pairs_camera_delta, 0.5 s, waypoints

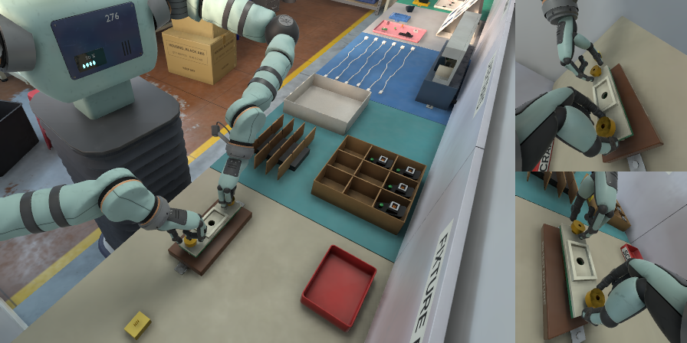R -147 147 677, -4 70 71, 99 -7 12, 20, tips 14 17 104, 13 62 106, 5 37 60. L -71 67 763, -3 70 72, 28 -68 67, 19, tips 11 -17 104, 13 -61 105, 5 -36 60. Base. Camera 657, 3 -70 -71

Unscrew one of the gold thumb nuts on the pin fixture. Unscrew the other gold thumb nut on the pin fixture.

R: position x=+1 y=+0 z=+0 rotation rx=-1.6 ry=+29.2 rz=+29.8 grip=-20 thumb thumb_x=-1 thumb_y=+11 thumb_z=-2 index index_x=+1 index_y=-13 index_z=-3 middle middle_x=+0 middle_y=+0 middle_z=+1 | L: position x=+2 y=+1 z=-3 rotation rx=-1.9 ry=+27.4 rz=+28.7 grip=-19 thumb thumb_x=+1 thumb_y=-6 thumb_z=+0 index index_x=+0 index_y=+7 index_z=-1 middle middle_x=+0 middle_y=+0 middle_z=+3 | base forward=+0 left=+0 turn_left=+0.0
